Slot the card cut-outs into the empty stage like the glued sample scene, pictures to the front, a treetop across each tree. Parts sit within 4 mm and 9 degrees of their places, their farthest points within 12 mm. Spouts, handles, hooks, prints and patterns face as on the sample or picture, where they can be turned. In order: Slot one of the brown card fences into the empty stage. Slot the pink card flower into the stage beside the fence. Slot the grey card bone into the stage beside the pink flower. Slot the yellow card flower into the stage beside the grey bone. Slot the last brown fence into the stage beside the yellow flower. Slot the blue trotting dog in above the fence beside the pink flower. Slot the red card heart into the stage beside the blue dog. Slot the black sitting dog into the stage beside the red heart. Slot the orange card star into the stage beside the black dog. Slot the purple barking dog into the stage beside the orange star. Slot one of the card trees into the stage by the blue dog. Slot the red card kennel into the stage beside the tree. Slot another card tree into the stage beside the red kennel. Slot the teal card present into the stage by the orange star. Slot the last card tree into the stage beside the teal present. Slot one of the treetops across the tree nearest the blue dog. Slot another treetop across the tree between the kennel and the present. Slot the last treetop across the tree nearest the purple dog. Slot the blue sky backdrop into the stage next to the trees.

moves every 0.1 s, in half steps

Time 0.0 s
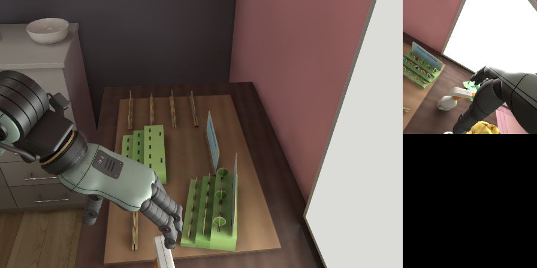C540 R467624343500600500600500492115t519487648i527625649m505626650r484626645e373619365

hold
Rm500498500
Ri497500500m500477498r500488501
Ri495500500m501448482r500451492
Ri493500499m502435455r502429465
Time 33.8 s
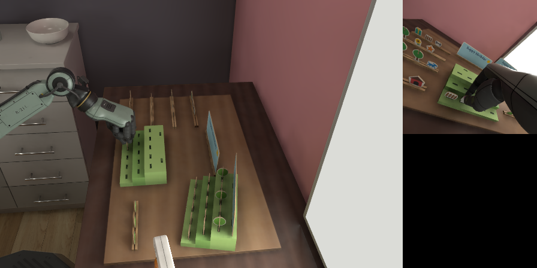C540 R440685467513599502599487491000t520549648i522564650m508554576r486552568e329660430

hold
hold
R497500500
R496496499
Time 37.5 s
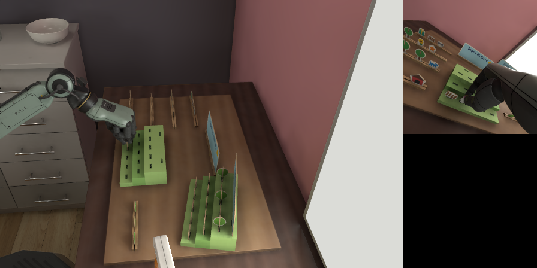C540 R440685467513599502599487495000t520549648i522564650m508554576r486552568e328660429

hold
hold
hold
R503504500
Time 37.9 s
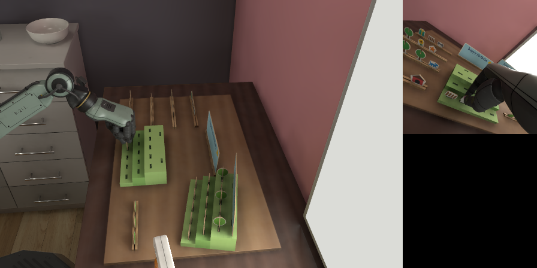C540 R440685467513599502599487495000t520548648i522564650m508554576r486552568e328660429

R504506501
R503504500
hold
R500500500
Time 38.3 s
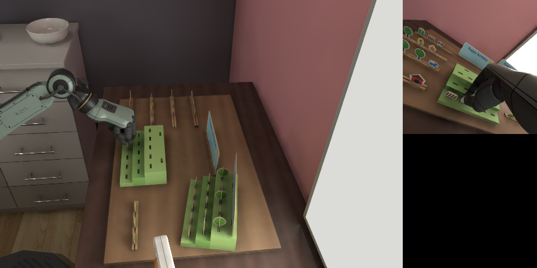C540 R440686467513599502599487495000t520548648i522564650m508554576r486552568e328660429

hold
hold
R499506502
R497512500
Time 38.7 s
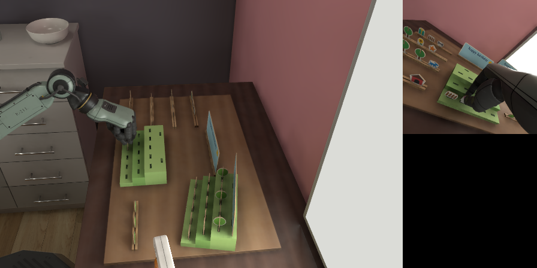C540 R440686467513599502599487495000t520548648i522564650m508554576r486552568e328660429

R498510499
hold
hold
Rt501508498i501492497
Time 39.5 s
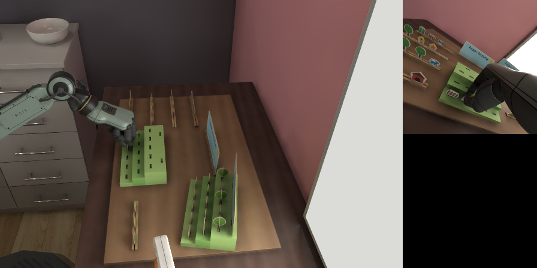C540 R440688467513599502599487495000t520547648i522565650m508554576r486552568e327660429

R497502500t500499500i500501500
R497500500t501497500i500503500
R500494500t501496500i500505500
R500482500t500497500m500500501r500499501
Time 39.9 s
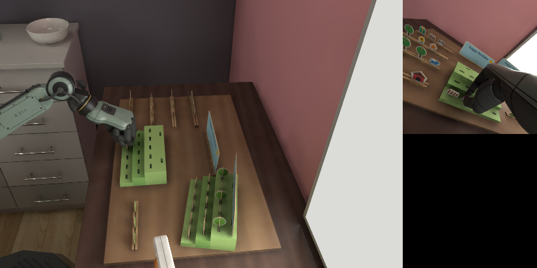C540 R440687467513599502599487495000t520544648i522568650m508554576r486552568e327660429

R503468502t499497500i499503500m500500502r500498505
R519460518i499502500m500499508r500497508
R537462537m500499506r500497508
R558476556m500497507r500499506
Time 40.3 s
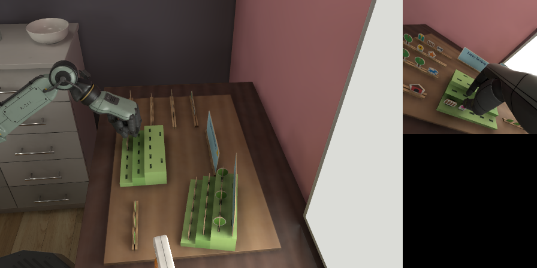C540 R444680471513599502599487494001t519542648i521571650m508553582r486549575e335660432

R572490567500502500500t500499500m500498505r500500504
R577498571m500499504r500500503
R574500571500502500500
R574498571m500501502
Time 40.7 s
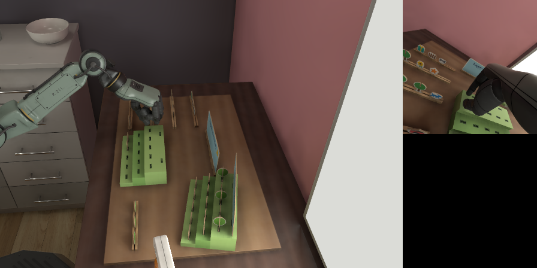C540 R460679486513599501599487493001t519541648i521572650m508551587r486548579e353657443

R573498573
R575500572m500501502
R575500572501502498500
R574500571
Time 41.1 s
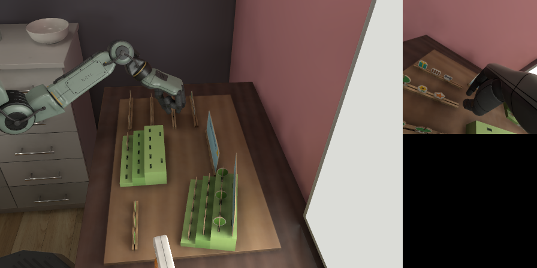C540 R477679502512599501599488492002t519541648i521572650m508552589r486548579e370650455

R573502568
R564512561
R550522550501502498500
R530530529
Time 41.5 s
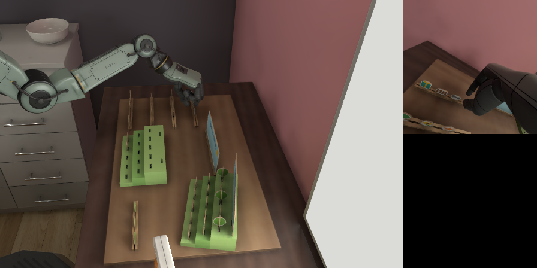C540 R491681515512599501599488491002t519541648i521572650m508552589r486548579e383640465

R514528511
R502518501
hold
hold
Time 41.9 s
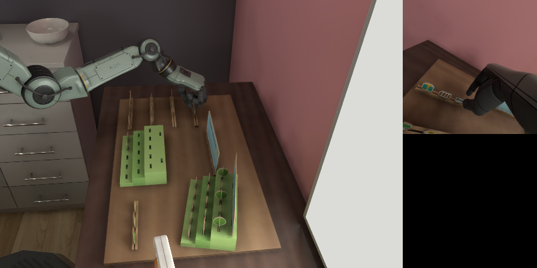C540 R493685517513599501599487491002t519541648i521572650m508552589r486548579e384639466

R501514508t500502500i500498500
R500526516t500503500i500496500
R500524513
R499514504t500503500i500496500
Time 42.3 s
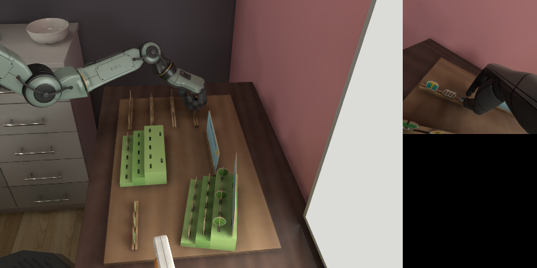C540 R493689519513599501599487491000t519543648i522569650m508552589r486548579e385638467

R499506502i500496500
Rt500503500i500496500
R500500500t500503501i501495500
hold
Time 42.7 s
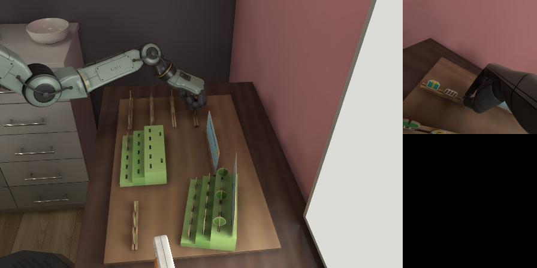C540 R493690519513599502599487491000t519546648i522565651m508552589r486548579e384638467

Rt500499500i500498500
Rt501504498i501495498m500500499r500500499
Rt501509496i501490496m500500496r500500496
R500498500t501513495i502489495
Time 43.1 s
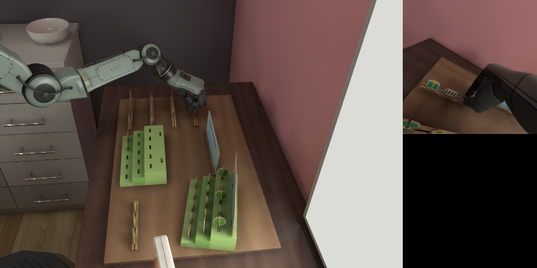C540 R493690519513599502599487491000t520546648i522563650m508552588r486548578e384638467

R500482500t501512496m500500496r500500496
R498464499i502489496m500500496r500500497
R490442490m500500496r500500497
R479432475m500500496r500501497
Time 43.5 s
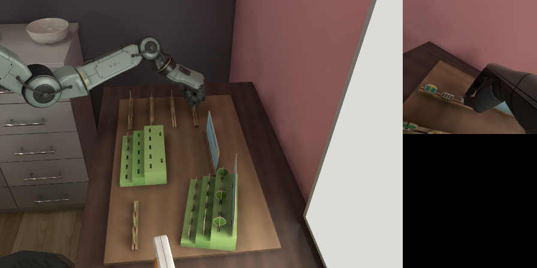C540 R492682518513599502599487491000t519547648i522563650m508552583r486548574e384639467

R460450451i502488496m500500496r500501497
R443478430
R434494419m500500496r500501497
R432500415
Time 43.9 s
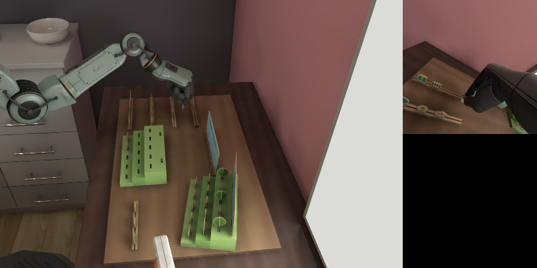C540 R481675505514599502599486491000t519547648i523562650m508552578r486550570e373648458

R430502414
R430502414m500502499r500501498
R430502414
R430502414499500502500
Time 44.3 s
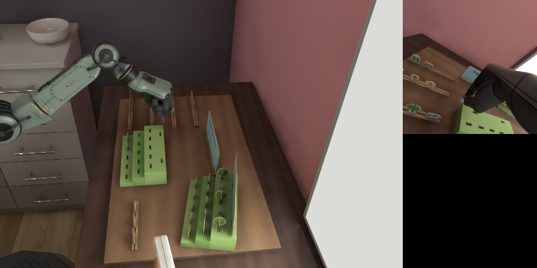C540 R465675486514599502599486491000t519547648i523562650m508554576r486551568e358656445

R430504414
R432504415
R432504415
R432506415
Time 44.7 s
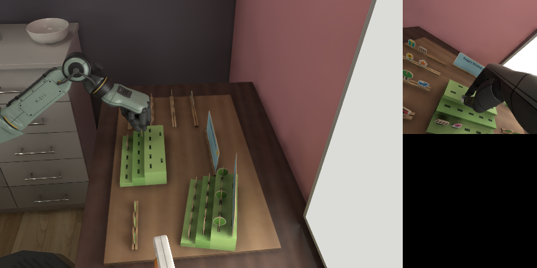C540 R450675468514599502599487491000t519547648i523562650m508554576r486551567e341660435

R444526432
R460546451
R480548474
R493540492
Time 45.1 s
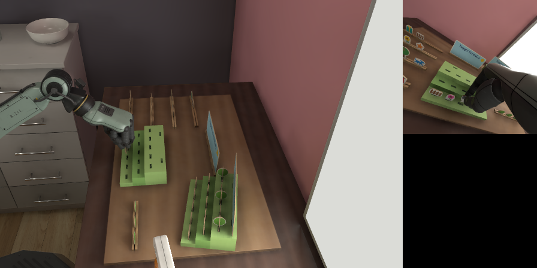C540 R441683457513599502599487491000t519547648i523562650m508554576r486551567e326660429

R500522500
Rt503511497r500501500
R498500499
hold
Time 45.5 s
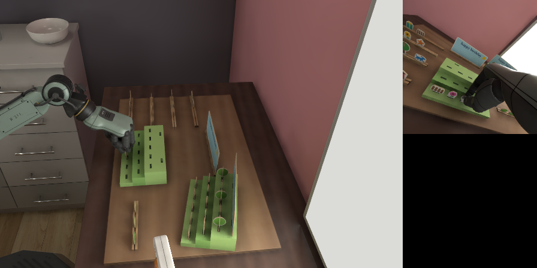C540 R441686457513599502599487491000t520547648i523562650m508554576r486552567e325660429

hold
R504502498500498500500
R505502497500496500500
R504502498
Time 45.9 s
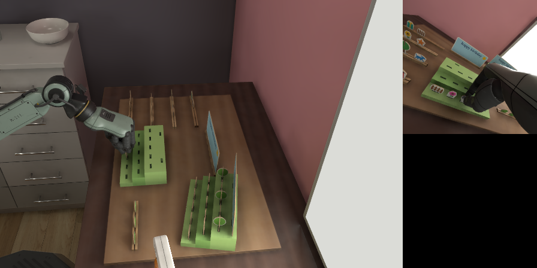C540 R441686456513599502599487493000t520547648i523562650m508554576r486552567e326660429

hold
hold
R503504500
R503506500
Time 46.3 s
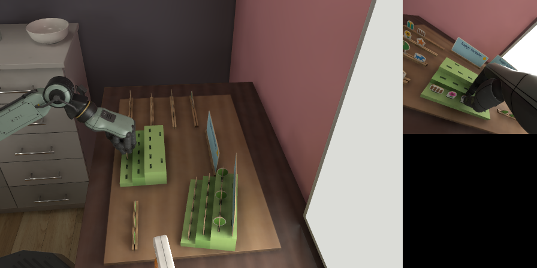C540 R442686456513599502599487493000t520547648i523562650m508554576r486552567e326660429

R501506498
hold
hold
hold
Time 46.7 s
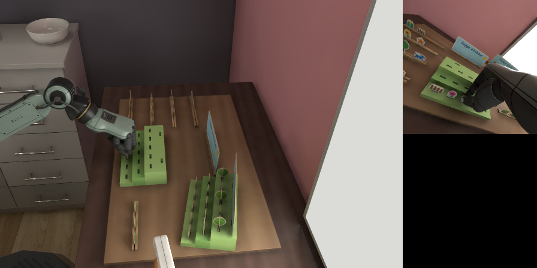C540 R442687456513599502599487493000t520547648i523562650m508554576r486552567e326660429

R500498500
R500496500
hold
hold
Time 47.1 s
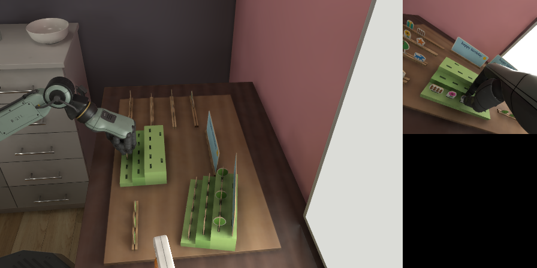C540 R442687456513599502599487493000t520547648i523562650m508554576r486552567e326660429

hold
hold
R501504498
R503508500
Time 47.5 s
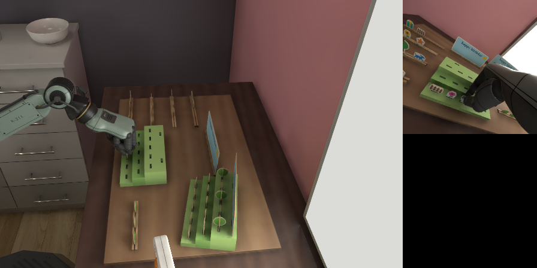C540 R442687456513599502599487493000t520547648i523562650m508554576r486552567e326660429

hold
R500502500
hold
hold
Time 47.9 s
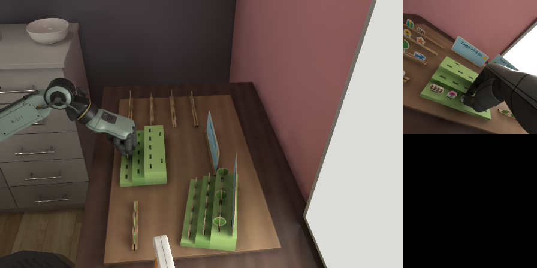C540 R442687456513599502599487493000t520547648i523562650m508554576r486552567e326660429

R500498500
R498496499
hold
hold
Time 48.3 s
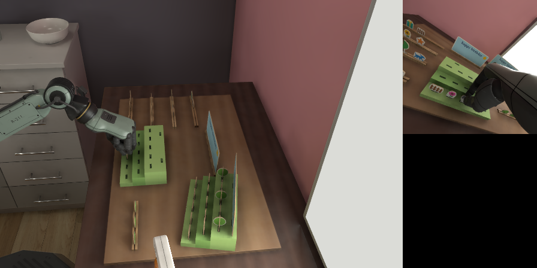C540 R442687456513599502599487493000t520547648i523562650m508554576r486552567e326660429

hold
R503504500
R503508500
hold
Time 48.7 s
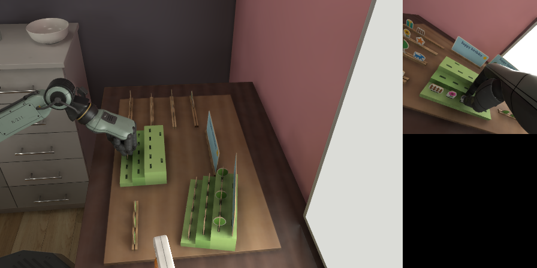C540 R442687456513599502599487493000t520547648i523562650m508554576r486552567e326660429

hold
hold
hold
R500500500
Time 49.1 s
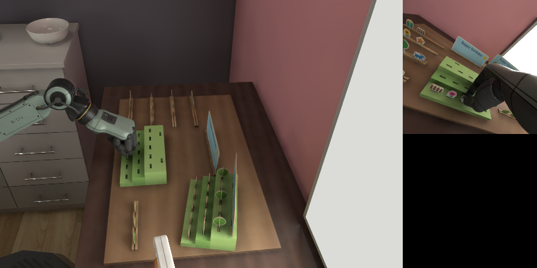C540 R442688456513599502599487493000t520547648i523562650m508554576r486552567e326660429

R497496500
Rt502512496i502490496
R500498500
hold
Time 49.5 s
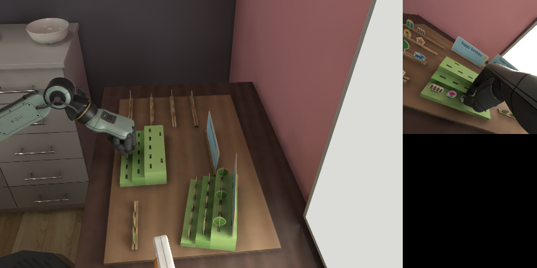C540 R442687456513599502599487493000t520547648i523563650m508554576r486552567e326660429

hold
hold
R501504498
R503506500
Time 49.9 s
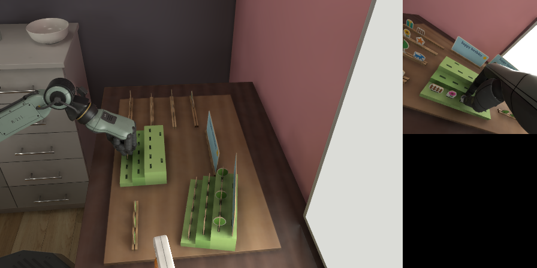C540 R442687456513599502599487493000t520547648i523563650m508554576r486552567e326660429

hold
R500504500
hold
hold
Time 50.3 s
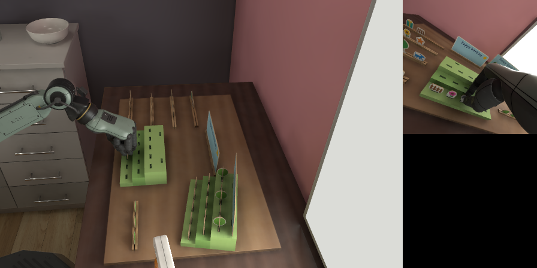C540 R442688456513599502599487493000t520547648i523563650m508554576r486552567e326660429

R500500500
R497496500
hold
hold
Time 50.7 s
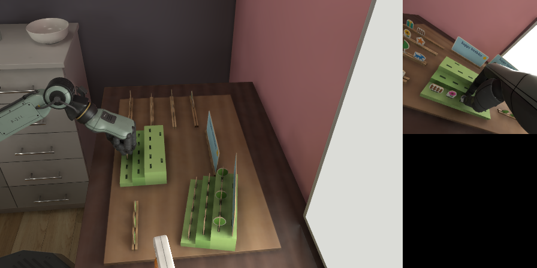C540 R442687456513599502599487493000t520547648i523563650m508554576r486552567e326660429

hold
hold
R503504500
R503506500
